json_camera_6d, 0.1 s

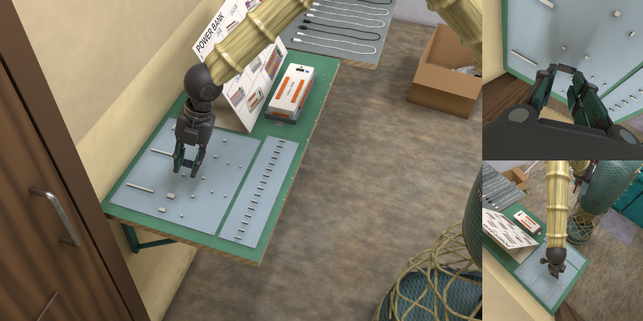R -132 9 1128, -22 77 60, 96 28 0, 30. Camera 926, -3 -67 -74
{"arm": {"position": [-0.132, 0.009, 1.128], "rotation": [0.173, -0.576, 0.799, 0.959, 0.282, -0.004], "gripper": 0.030}}

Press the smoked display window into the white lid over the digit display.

{"arm": {"position": [-0.094, -0.018, 1.151], "rotation": [-0.080, -0.686, 0.723, 0.982, 0.072, 0.177], "gripper": 0.025}}
